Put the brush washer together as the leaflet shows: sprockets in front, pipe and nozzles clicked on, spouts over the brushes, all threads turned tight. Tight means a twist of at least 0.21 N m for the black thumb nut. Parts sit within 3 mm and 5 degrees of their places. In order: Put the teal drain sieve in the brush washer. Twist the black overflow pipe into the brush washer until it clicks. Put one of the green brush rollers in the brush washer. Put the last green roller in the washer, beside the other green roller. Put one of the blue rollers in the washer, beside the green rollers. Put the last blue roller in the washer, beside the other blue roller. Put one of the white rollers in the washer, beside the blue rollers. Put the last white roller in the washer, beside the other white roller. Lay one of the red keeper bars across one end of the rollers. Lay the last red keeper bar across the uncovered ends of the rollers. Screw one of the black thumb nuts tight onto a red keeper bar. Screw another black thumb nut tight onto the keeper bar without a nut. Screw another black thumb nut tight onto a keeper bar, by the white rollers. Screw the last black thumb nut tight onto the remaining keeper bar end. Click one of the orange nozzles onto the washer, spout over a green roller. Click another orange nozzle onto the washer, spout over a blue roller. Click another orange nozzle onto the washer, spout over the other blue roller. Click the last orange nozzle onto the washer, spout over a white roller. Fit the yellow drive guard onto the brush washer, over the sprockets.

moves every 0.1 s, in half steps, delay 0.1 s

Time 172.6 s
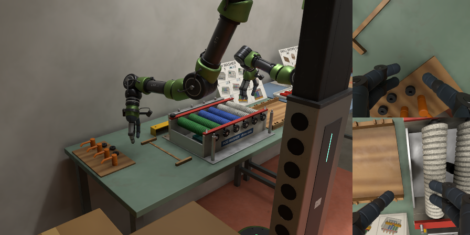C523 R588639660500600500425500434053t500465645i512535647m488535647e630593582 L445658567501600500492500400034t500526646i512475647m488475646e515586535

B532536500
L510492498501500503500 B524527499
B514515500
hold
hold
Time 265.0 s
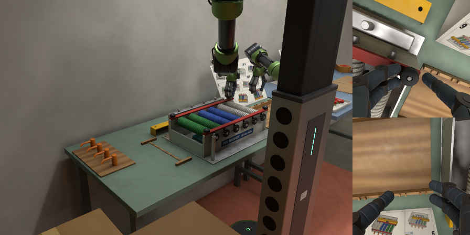C523 R612639680500600500424500434053t500465645i512535647m488535647e628592588 L575646679500600500546500589028t500523646i512478647m488478646e551575579

L501500498500492500500t500495500i500505500m500504500
L501500498500500500500t500495500i500505500m500505500
Lt500494498i500504499m500504499
L501500498500504500500t500484493i500513495m500513495
L501500498500506500500t500475487i500520491m500520491
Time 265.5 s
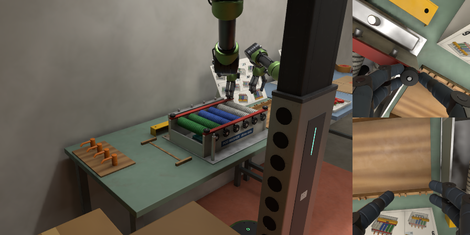C523 R612639680500600500424500434053t500465645i512535647m488535647e628592588 L575646679500600500541500591020t500518646i512481647m488481647e551575579

L501500498500514500500t500478489i500518493m500518493
L500498496500538500500i500519493m500518493
L500498496500566500500t500478490i500520493m500519493
L502498496501586498500t500477489i500520492
L502498496501596498500
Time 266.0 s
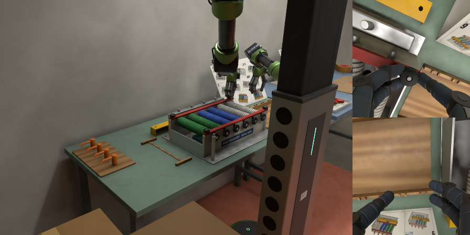C523 R612639681500600500424500434053t500465645i512535647m488535647e628592588 L575646679499600499561501579017t500516644i512482646m488482646e550573582

L502498496501600498500
L502498496502598496500
L502498496502572496500
hold
Lt500478490m500518493
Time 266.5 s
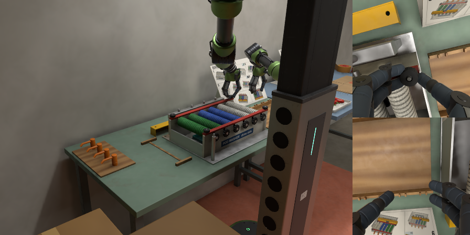C523 R612639680500600500424500434053t500465645i512535647m488535647e628592588 L575646679500600500595500530017t500516644i512482646m488482646e549566591

hold
hold
hold
L501498498500496500500t500489496i500510497m500509497
L502498496502492501500t500501500i500501500m500501500
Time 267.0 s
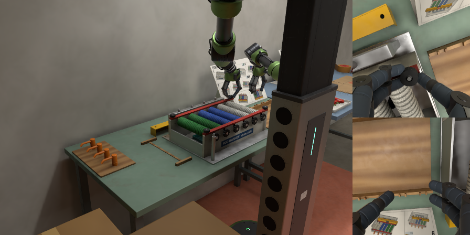C523 R612639680500600500424500434053t500465645i512535647m488535647e628592588 L575646678500600500596500526017t500517645i512482646m488482646e548565592

L502498496502490501500t500501500i500499500m500499500
L502498496500492500500t500503500i500498500m500498500
L502498496500492500500t500503500i500497500m500497500
L501498498500494500500t500503500i500497500m500497500
hold
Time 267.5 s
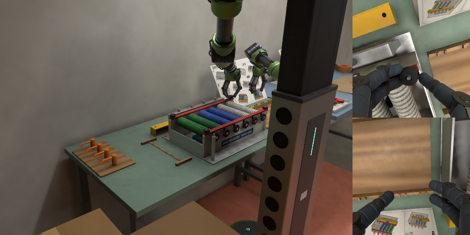C523 R612639681500600500424500434053t500465645i512535647m488535647e628592588 L576646679500600500595500532026t500521645i512477647m488478646e549567590

hold
L500500496500498500500
Li500501500
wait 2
L499498497
L499498497500496500500
L498498499500470500500
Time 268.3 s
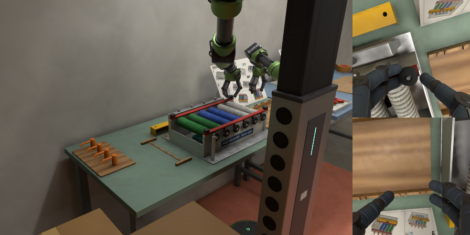C523 R612639681500600500424500434053t500465645i512535647m488535647e628592588 L576646679500600500594500533027t500522645i512477647m488477646e549567590

L496498500502442501500
L496498500502418501500
L498498499503408499500
L498498499503404499500
L501498498501410498500t500497500i500504500m500503500
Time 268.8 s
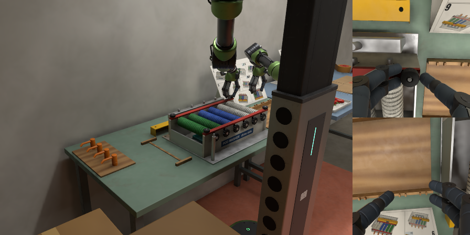C523 R612639680500600500424500434053t500465645i512535647m488535647e628592588 L574646679500600500571501570027t500522645i512478647m488477646e550573582

L501498498503434499500i500505500m500504500
Lt500496500m500504500
Lt500496500i500499500m500504500
L501500498500498500500t500496499i500504499m500503499
L501500498500502500500t500486494i500513496m500513496
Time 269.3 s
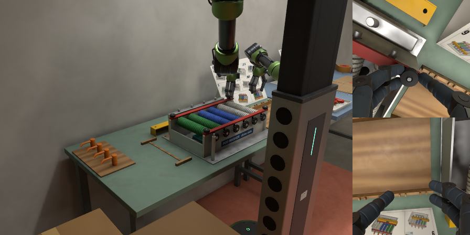C523 R612639680500600500424500434053t500465645i512535647m488535647e628592588 L575646679500600501543499591021t500518645i512480647m488480647e551575579

L499500497500504500500t500477488i500522492m500520492
L501498498500506500500t500476487i500522491m500521491
L502498496500512500500m500521491
L502498496500530500500
L502498496500550500500
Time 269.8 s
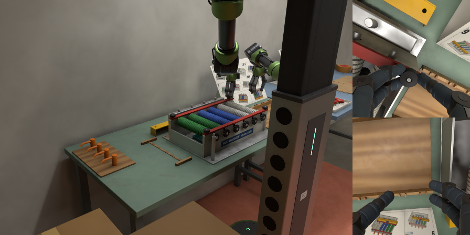C523 R612639681500600500424500434053t500465645i512535647m488535647e628592588 L575646679500600500547500588017t500516644i512483646m488482646e551575580

L502498496501566498500t500476488i500521491
L502498495501572498500
L502498495503576499500
L502496495503572499500
L502496495501554498500
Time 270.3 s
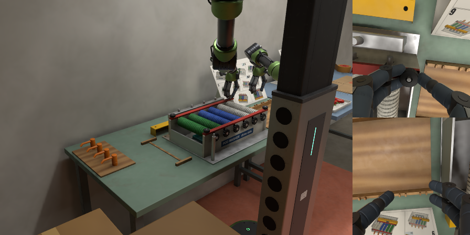C523 R612639681500600500424500434053t500465645i512535647m488535647e628592588 L575646679499600500580500560017t500516644i512483646m488482646e549571585

L502496496
hold
hold
Li500523490m500521491
hold
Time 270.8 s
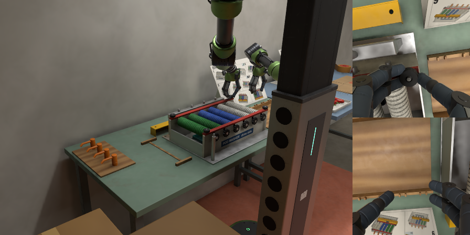C523 R612639681500600500424500434053t500465645i512535647m488535647e628592588 L575646679500600500589500545017t500516644i512482646m488482646e549569588

L500498496500510500500
L500498496500526500500
L500498496500540500500
L500496496502550501500
L500496496503546499500
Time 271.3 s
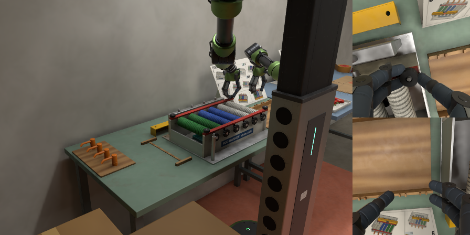C523 R612639680500600500424500434053t500465645i512535647m488535647e628592588 L575646679500600500595500532017t500516644i512482646m488483645e549566591

L501496498
L500496500501516498500
hold
hold
Lm500518493
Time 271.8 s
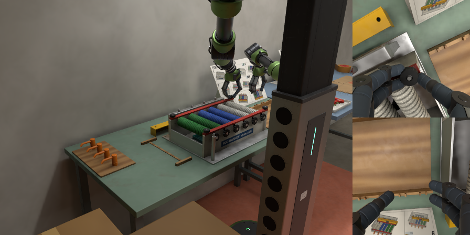C523 R612639680500600500424500434053t500465645i512535647m488535647e628592588 L575646678500600500599500516016t500516644i512482646m488484645e549563594

L501498498500500500500
hold
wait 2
L501498498500498500500t500479490i500521491m500516493
L500496500500494500500t500491497i500509497m500507498
L500496500500492500500t500501500i500499500m500499500
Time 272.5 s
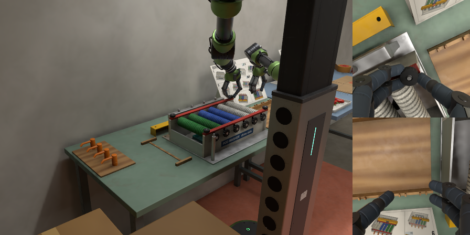C523 R612639681500600500424500434053t500465645i512535647m488535647e628592588 L575646678500600500598500518017t500516644i512481646m488483645e549564593

L500496500502492501500t500502500i500499500m500498500
L500498500503494499500t500503500i500498500m500498500
L498498499503494499500t500503500i500498500m500498500
hold
L499498497500496500500i500499500m500499499
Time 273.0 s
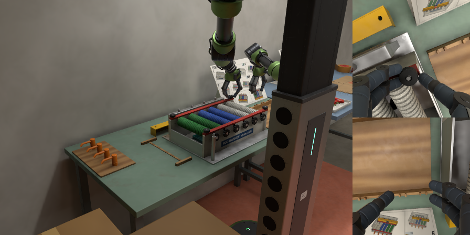C523 R612639680500600500424500434053t500465645i512535647m488535647e628592588 L575646679500600500598500522025t500520644i512477646m488479646e548565592

hold
hold
hold
Lm500501500
hold
L499498497
L497498497
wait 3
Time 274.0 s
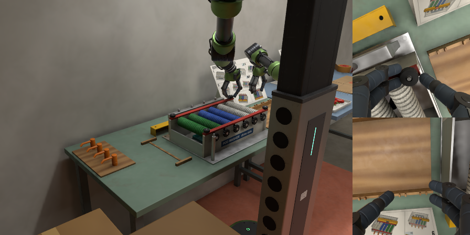C523 R612639681500600500424500434053t500465645i512535647m488535647e628592588 L575646679500600500597500523026t500521644i512477646m488479645e548565592

L501500498500470500500t500502501m500499501
L500500500500438500500t500503501i500499500m500498501
L500500500500412500500t500503501m500498501
L500498500500408500500t500497501i500504500m500503501
L501498498500432500500i500505500
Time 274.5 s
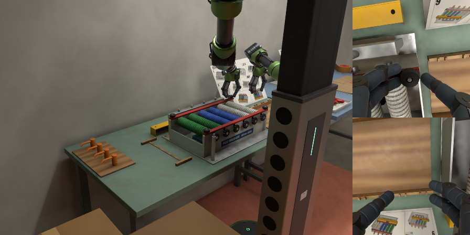C523 R612639680500600500424500434053t500465645i512535647m488535647e628592588 L575646679500600499581501558028t500523645i512477647m488478646e549571585

Lt500495500m500504500
Lt500495500i500505500m500505500
L501500498502498501500t500499500i500501500m500502500
Lt500489496i500508497m500510497
L501500498502504501500t500480490i500516493m500518493
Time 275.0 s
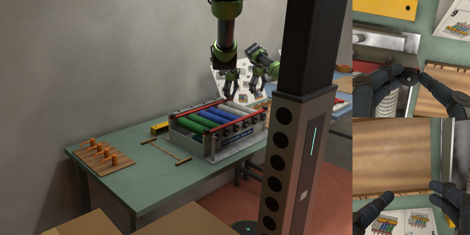C523 R612639681500600500424500434053t500465645i512535647m488535647e628592588 L575646679500600499571501571021t500518646i512481647m488480647e550573583

L501500498503506499500t500477488i500519492m500520491
L501500498501510498500t500479490i500517494m500519493
L499498497501522498500t500478490i500519493m500520493
L502498496500536500500t500477489i500520492m500521492
L502498496500546500500
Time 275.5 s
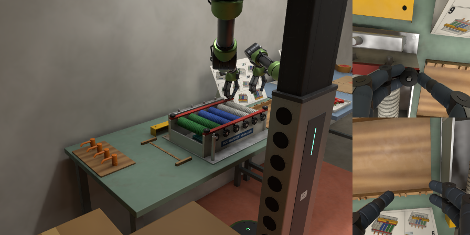C523 R612639680500600500424500434053t500465645i512535647m488535647e628592588 L575646679500600500578500563017t500516644i512482646m488482646e549572584

L502498496500548500500
L501498498501536498500
hold
Lt500478489m500518493
hold
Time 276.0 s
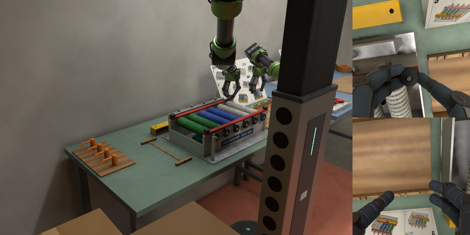C523 R612639680500600500424500434053t500465645i512535647m488535647e628592588 L575646679500600499589500545017t500516644i512481646m488483646e549569588

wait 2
L499498497t500488496i500511497m500509497
Lt500501500i500501500m500501500
Lt500502500i500499500m500499500
L499500497500500500500t500502500i500498500m500497500
L499500497500500500500t500503500i500497500m500496500
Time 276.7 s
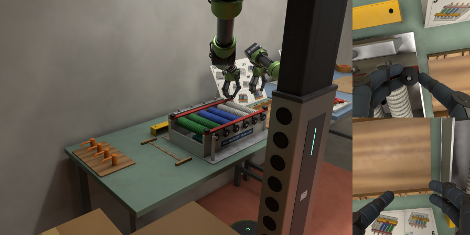C523 R612639680500600500424500434053t500465645i512535647m488535647e628592588 L575646679500600499590500545022t500519645i512478647m488481646e549569588

L499496497t500505500i500495500m500494500
L496480494500502500500t500506500m500494500
L487462485503504499500t500504501i500499500m500496501
L464452462507512499500i500501500m500499501
L436454437512518499500
L407464409518528499500m500501500
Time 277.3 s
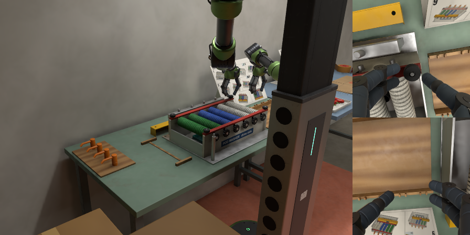C523 R612639681500600500424500434053t500465645i512535647m488535647e628592588 L572641676501600501591499541033t500525646i512475647m488475647e546575580

L386474391522534501500
L375484381524540504500
L372490378525542507500
L373496376526544511500
L373500376527546514500
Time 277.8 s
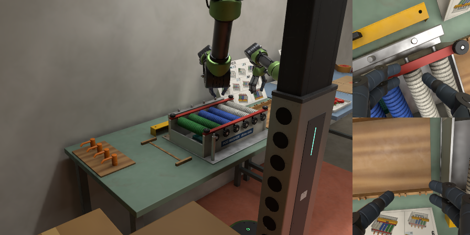C523 R612639680500600500424500434053t500465645i512535647m488535647e628592588 L550637655501598517598496518032t500525646i512476647m488476647e538588554

L374504374526546520500
L373506376526546525500
L373510376525546533500
L373512376524546539500
L375514377519544546500
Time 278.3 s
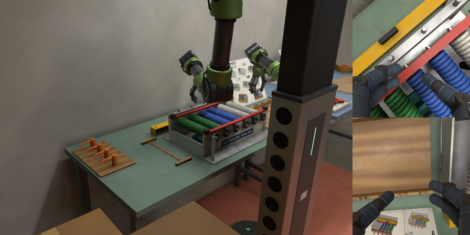C523 R612639680500600500424500434053t500465645i512535647m488535647e628592588 L524638632494593536598511486032t500525646i512476647m488476647e539593531

L375516377515544550500
L377516378508542556500
L377518378500540559500
L377518378489538559500
L376520380479536556500
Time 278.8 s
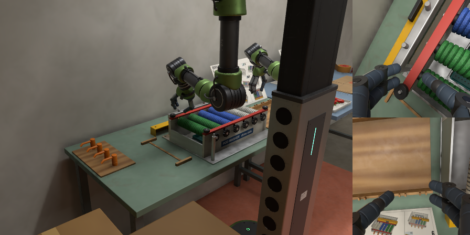C523 R612639680500600500424500434053t500465645i512535647m488535647e628592588 L499640608476584548581545462032t500525646i512476647m488476647e548592516

L375520381468534552500
L375522383459534548500
L375522383451534537500
L373524382446534529500
L373524382443534516500
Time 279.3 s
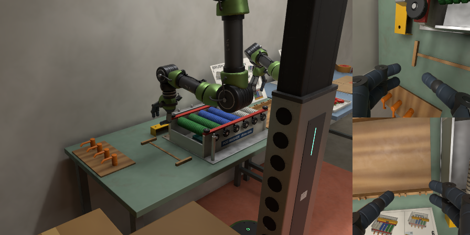C523 R612639680500600500424500434053t500465645i512535647m488535647e628592588 L473645585460584538551554433032t500525646i512476647m488476647e550592518

L372526384443534505500
L375526388445534491500
L379528392449532477500
L388526402455530467500
L401526412462528461500
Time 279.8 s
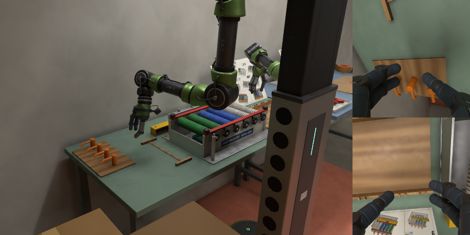C523 R612639680500600500424500434053t500465645i512535647m488535647e628592588 L449650562469594515532525409032t500525646i512476647m488476647e533592529

L415524425472524459500
L432522437479520462500
L446520450487514470500
L460518463491510476500
L476512476
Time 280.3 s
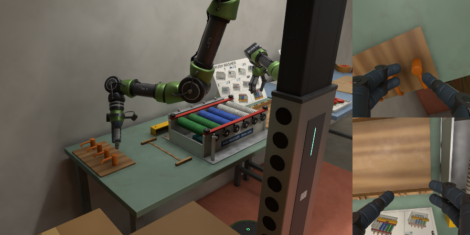C523 R612639680500600500424500434053t500465645i512535647m488535647e628592588 L434656548495600502521503402032t500525646i512476647m488476647e512588536

L488504488497504492500
L498500495
hold
hold
hold
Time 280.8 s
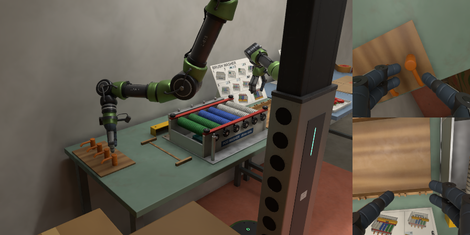C523 R612639680500600500424500434053t500465645i512535647m488535647e628592588 L432657546500600500519500402032t500525646i512476647m488476647e509587536

hold
hold
L504500502
hold
hold
L502498501
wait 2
L503514499
L505530498
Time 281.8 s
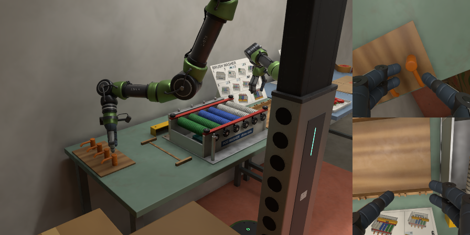C523 R612639680500600500424500434053t500465645i512535647m488535647e628592588 L432657547500600500519500402032t500525646i512476647m488476647e509587537

L505546498
L505550498501500503500
L503550497
L503544497
L503534499
